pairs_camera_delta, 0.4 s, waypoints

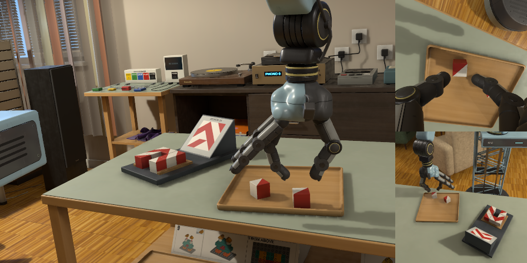R 202 74 849, 4 97 25, -99 1 14, 37, tips 0 -31 176, 30 125 157, 0 29 178, -30 125 157. Camera 380, -9 -97 -25

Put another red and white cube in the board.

position x=+2 y=+2 z=-1 rotation rx=-0.1 ry=-0.3 rz=-0.8 grip=+1 thumb thumb_x=+0 thumb_y=+0 thumb_z=+0 index index_x=+0 index_y=+0 index_z=+0 middle middle_x=+0 middle_y=+0 middle_z=+0 ring ring_x=+0 ring_y=+0 ring_z=+0
